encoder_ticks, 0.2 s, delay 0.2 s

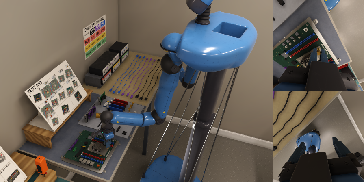R joints 35 0 114 0 -113 -18, 360 -411 95, 0 0 -100, -29 -96 0, 94. L joints 50 0 108 0 -108 -170, 305 483 65, 0 0 -100, -86 51 0, 13. Torso joints 831. Base. Camera -344 1247 1178, 42 -70 -58, -83 -55 5
2447,2044,3342,2051,758,1843,94,2616,2047,3276,2048,821,111,13,831,0,0,2048

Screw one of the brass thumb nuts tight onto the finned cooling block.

2447,2044,3342,2051,758,1844,94,2616,2047,3275,2048,821,112,28,831,0,0,2048
